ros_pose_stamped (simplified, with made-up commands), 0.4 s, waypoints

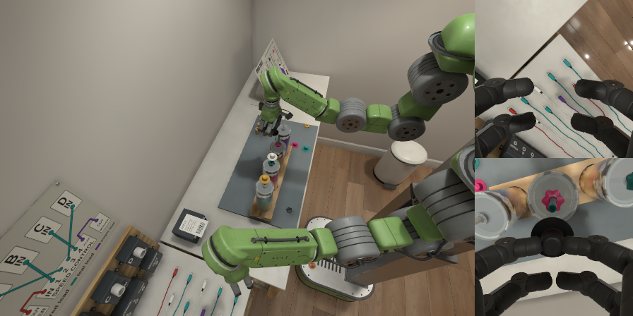R 535 -158 312, 0 0 -100, 22 98 0, 14, tips 19 -16 130, 18 14 130, -18 9 128, -18 -10 128. L 485 407 305, 0 0 -100, -71 71 0, 35, tips 18 25 130, 18 -25 130, -18 -25 130, -18 25 130. Base. Camera 388 485 1022, 27 -53 -81, -93 -34 -8
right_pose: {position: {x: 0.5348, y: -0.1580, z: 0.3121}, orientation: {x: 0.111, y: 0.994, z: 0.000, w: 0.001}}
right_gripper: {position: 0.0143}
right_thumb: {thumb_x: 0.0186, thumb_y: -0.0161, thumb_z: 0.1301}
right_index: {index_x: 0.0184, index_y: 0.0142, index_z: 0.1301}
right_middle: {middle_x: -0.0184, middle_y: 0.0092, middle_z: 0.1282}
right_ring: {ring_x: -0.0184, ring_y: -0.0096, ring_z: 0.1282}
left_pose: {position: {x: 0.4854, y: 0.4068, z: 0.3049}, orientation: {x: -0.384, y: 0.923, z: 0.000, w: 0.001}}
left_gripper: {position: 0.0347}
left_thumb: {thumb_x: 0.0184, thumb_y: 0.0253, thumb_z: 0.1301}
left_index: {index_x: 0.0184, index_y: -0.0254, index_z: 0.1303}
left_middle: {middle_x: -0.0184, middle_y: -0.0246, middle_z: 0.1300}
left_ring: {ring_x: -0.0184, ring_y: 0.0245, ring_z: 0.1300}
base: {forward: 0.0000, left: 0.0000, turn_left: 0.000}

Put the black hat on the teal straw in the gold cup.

right_pose: {position: {x: 0.5115, y: -0.1514, z: 0.3104}, orientation: {x: 0.111, y: 0.994, z: 0.000, w: 0.001}}
right_gripper: {position: 0.0004}
right_thumb: {thumb_x: 0.0186, thumb_y: -0.0126, thumb_z: 0.1285}
right_index: {index_x: 0.0184, index_y: 0.0084, index_z: 0.1276}
right_middle: {middle_x: -0.0184, middle_y: 0.0091, middle_z: 0.1283}
right_ring: {ring_x: -0.0184, ring_y: -0.0099, ring_z: 0.1283}
left_pose: {position: {x: 0.4853, y: 0.4067, z: 0.3046}, orientation: {x: -0.384, y: 0.923, z: 0.000, w: 0.001}}
left_gripper: {position: 0.0348}
left_thumb: {thumb_x: 0.0184, thumb_y: 0.0252, thumb_z: 0.1301}
left_index: {index_x: 0.0184, index_y: -0.0255, index_z: 0.1302}
left_middle: {middle_x: -0.0184, middle_y: -0.0249, middle_z: 0.1302}
left_ring: {ring_x: -0.0184, ring_y: 0.0248, ring_z: 0.1301}
base: {forward: 0.0000, left: 0.0001, turn_left: 0.000}
